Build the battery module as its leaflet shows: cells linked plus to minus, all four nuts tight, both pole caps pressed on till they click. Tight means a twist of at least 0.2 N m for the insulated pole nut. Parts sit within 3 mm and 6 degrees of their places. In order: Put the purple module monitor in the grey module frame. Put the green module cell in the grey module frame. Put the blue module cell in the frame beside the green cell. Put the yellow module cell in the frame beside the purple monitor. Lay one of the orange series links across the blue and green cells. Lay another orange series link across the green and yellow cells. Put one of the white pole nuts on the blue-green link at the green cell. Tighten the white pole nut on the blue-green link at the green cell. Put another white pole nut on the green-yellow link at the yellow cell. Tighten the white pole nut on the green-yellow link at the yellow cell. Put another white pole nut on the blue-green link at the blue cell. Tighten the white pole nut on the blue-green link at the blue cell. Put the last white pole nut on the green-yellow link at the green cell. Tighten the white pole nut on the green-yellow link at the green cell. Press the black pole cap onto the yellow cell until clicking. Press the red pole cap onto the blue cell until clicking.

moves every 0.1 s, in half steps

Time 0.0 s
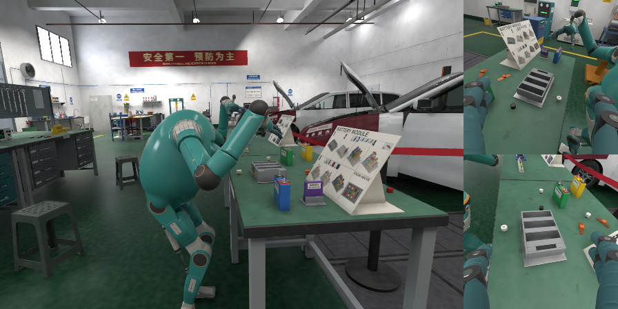C511 R534538527516553583598485490126t500425646i512574647m488574647e478561458 L511515650538534414410495458126t500575645i512426647m488426647e476566720

hold
R500492500e494486497 L498492501e507496496
R498472501499500498500e484460490 L496474500501500497500e515482490
R496454500500500496500e477438490 L496458500500500496500e515468485
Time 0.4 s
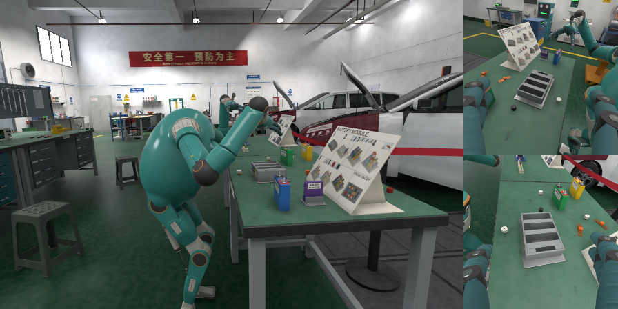C511 R534533527517553583598484490126t500425646i512574647m488574647e477557457 L511510650539534414410497458126t500575645i512426647m488426647e478564719

R496444500e477430491 L496448500e512456485
R497446499e482432496 L496446500e509452486
R500456500e482440500 L500456500e502458486
R504474498e482452505 L504472500e491472482
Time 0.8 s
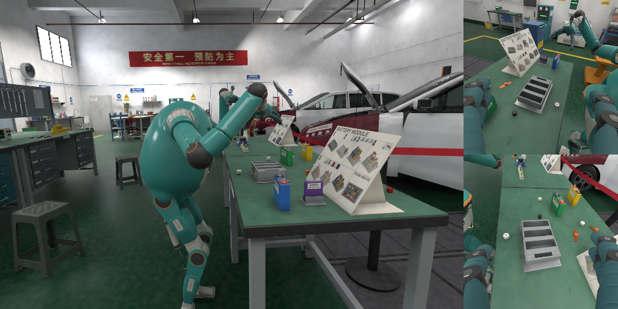C511 R534522527517552583598483491126t500425646i512574647m488574647e473542456 L510499650539533414409497458126t500575645i512426647m488426647e480554716

R506498499500500504500e485472506 L509492500500500504500e486490482
R506510499 L509504500
R504508500
hold
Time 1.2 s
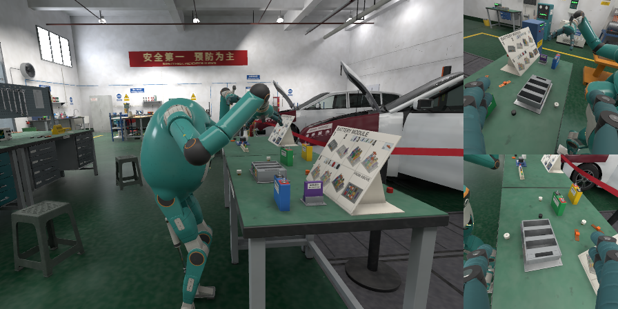C511 R535524527516553584599486491126t500425646i512574647m488574647e471539457 L512500650538534414409495458126t500575645i512426647m488426647e478553713

hold
R501498497495498496500t500501500i500499500m500499500 L501500502503498501500t500499500i500501500m500501500
R519506476483490480500t500509500i500491500m500491500 L515508508515496503500t500491500i500509500m500509500
R539512455466480461500t500512500i500488500m500488500 L530514514527496504500t500488500i500512500m500512500
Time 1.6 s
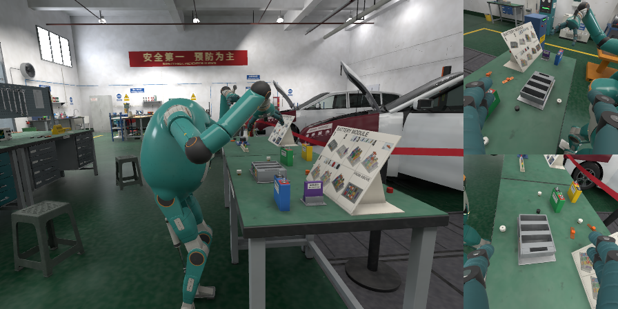C511 R538525523517558579597474498121t500430646i512568647m488568647e472538457 L514501651539541418410497456122t500570646i512431647m488431647e478551715

R546518446459472456500t500511500i500489500m500489500 L537520515532496506500t500489500i500511500m500511500
R548520445457468457500t500508499i500490499m500490499 L538522516533494507500t500491500i500511500m500511500e487440532
R547522448455466458500t500507500i500489500m500489500 L538522516533494507500t500493500i500511500m500511500e476432535
R547526448454466459500t500506500i500489500m500489500 L538526516534494505500t500494500i500511500m500511500e483436527
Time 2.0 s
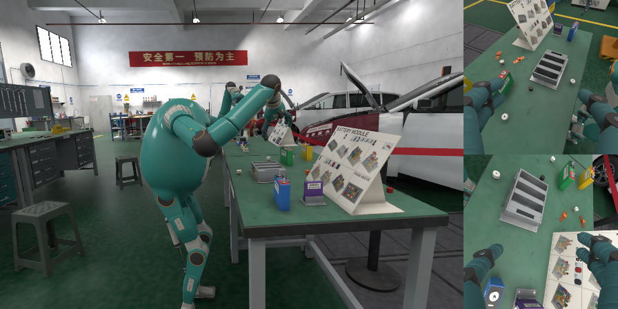C511 R548530511521575562580450534096t500441646i512555647m488555647e479532459 L522507655539563433412504453096t500558646i512445647m488445647e476538721

R546530446455464462500t500506500i500488500m500488500 L537528515534494505500t500494500i500511500m500511500e491442518
R546536446456460467500t500507500i500489500m500489500 L537532515532494506500t500494500i500511500m500511500e486436516
R549536447452458469500t500508500i500489500m500489500 L537532515534494505500t500493500i500511500m500511500e478428518
R547544448451458471500t500508500i500488500m500488500 L538538516532494506500t500492500i500511500m500511500e488434511
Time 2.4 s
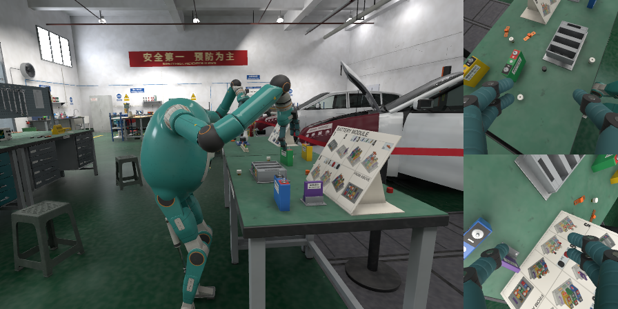C511 R559539499525588541550452572076t500449646i512542647m488542647e483529460 L531515659538580453414512451077t500551646i512458647m488458647e472523725

R547546448452458473500t500508500i500488500m500488500 L537540515532494506500t500491500i500512500m500512500e504446503
R549552447451456476500t500509500i500488500m500488500 L539546514534494505500t500491500i500506500m500506500
R547554448451454480500t500509500i500488500m500488500 L539546514534494505500t500491500i500505500m500505500
R547560448450454483500t500509500i500488500m500488500 L540552515534494505500t500491500i500504500m500504500
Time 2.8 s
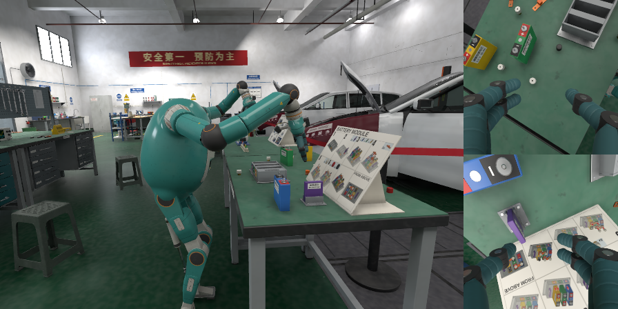C511 R569551487530594518514477596052t500459646i512528647m488528647e486528462 L539526663535591477415521452058t500541646i512466647m488466647e475512725

R545570452455458487500t500512500i500494500m500494500 L540556515533494503500t500500499i500502500m500502500
R538570460460464492500t500512500i500494500m500494500 L539562514531494504500t500493499i500508499m500508499
R522544477475478495500t500512500 L535570511531494504500t500496500i500501500m500501500e538506482
R507514492t500503499i500497499m500497499 L531572511529496503500t500495500e532508483
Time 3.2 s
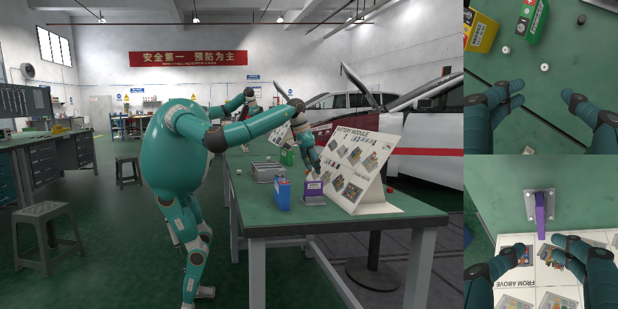C511 R576563479532595502492500600031t500473646i512521647m488521647e487530463 L547541667532595501416529454047t500535646i512471647m488471647e484512721

Rt500510497i500491497m500491497 L517544507516498501500t500497500i500501500m500501500
Rt500503500i500499500m500499500 Lt500498500i500499500m500499500
Rt500509498i500495499m500495499 Lt500498500
Rt500500501i500504501m500504501 L500500500500500500500
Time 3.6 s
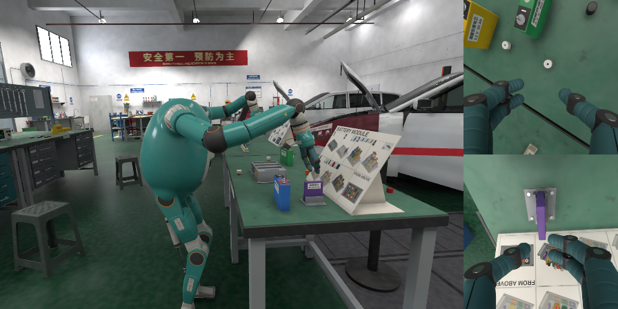C511 R576562479533594502492500600021t500479644i512517646m488517646e487530463 L549544668532594506416531455046t500533646i512470647m488470647e486514720

R498506501t500501501
R496528502
R493552504
R496562505
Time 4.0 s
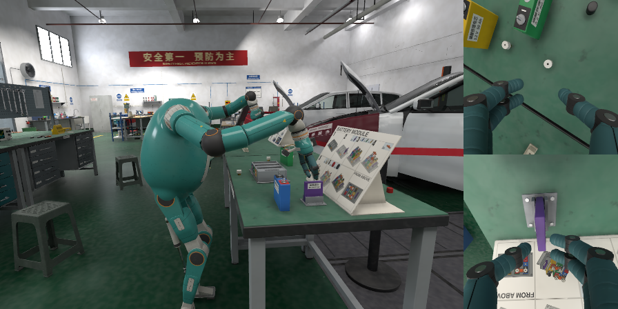C511 R575570480532595502492500600024t500479646i512520646m488520646e485533463 L549545668532595506416531455046t500532646i512469647m488469647e486514719

R499560503t500504500i500497501m500497501
R500542500t500505500i500496501m500496501
R500524500t500505500
R500510500t500505500i500494500m500494500
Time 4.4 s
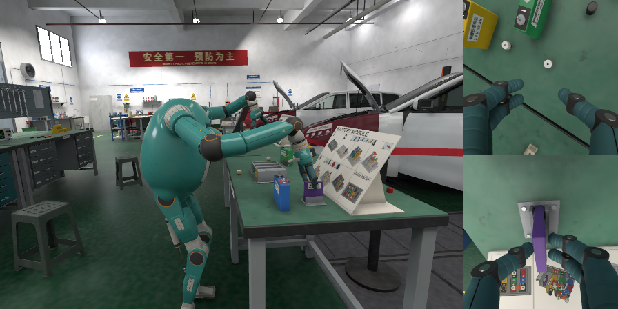C511 R575579480533595502492500600016t500484646i512517647m488517647e484537463 L549544668532595506416531455046t500532646i512469647m488469647e486514719

Rt500505500i500494500m500494500
Rt500505500i500494500m500494500
Rt500502499i500498499m500498499
Rt500506497i500496498m500496498
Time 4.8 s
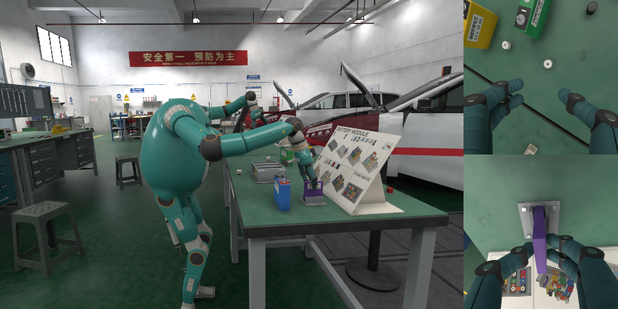C511 R574579480533594502492500600011t500485646i512514647m488514647e484537463 L549544668532595506416531455046t500532646i512469647m488469647e486514719

R500496500t500510495i500493496m500493496
R500470500
R500442500t500510496i500492497m500492497
R500430500
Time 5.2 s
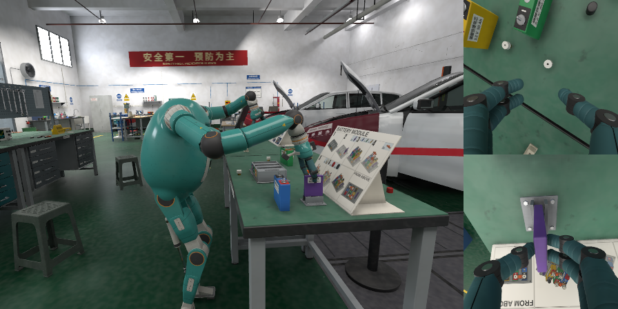C511 R575570480533594502492500600010t500487645i512513646m488513646e484535462 L549544668532595506416531455046t500532646i512469647m488469647e486514719

R500436500
R500462500
R500488500
hold
hold
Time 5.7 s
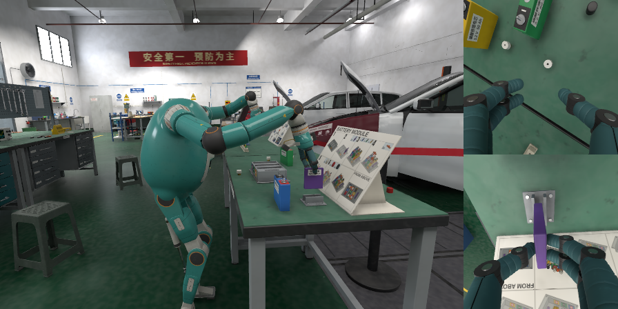C511 R575564480533595502492500600010t500487645i512513646m488513647e486531462 L549545668532595506416531455046t500532646i512469647m488469647e486514719

R482494539504500498500
R466488577507500496500
R459486589507500496500
R458486592507500496500
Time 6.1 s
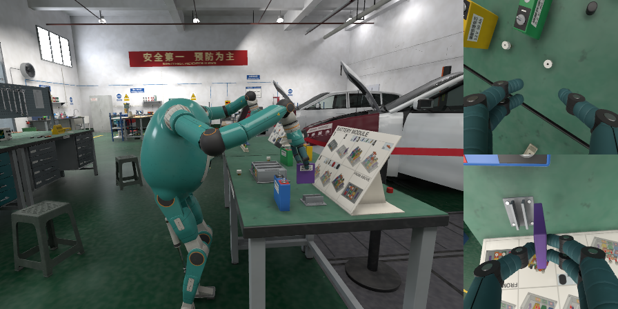C511 R569561493535594506492497600009t500487645i512513647m488513647e484532462 L549544668532595506416531455046t500532646i512469647m488469647e486514719

R459490594510500497500
R460490591510498497500
R460490591508498498500
R460492591507500496500
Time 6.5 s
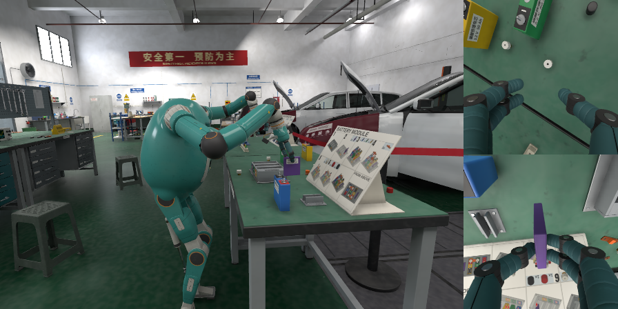C511 R560559513537592511492491599009t500487645i512513647m488513647e485535463 L549544668532595506416531455046t500532646i512469647m488469647e486514719

R461492590509500495500
R460494591510498497500
R460494591508498498500
R461498590508500498500
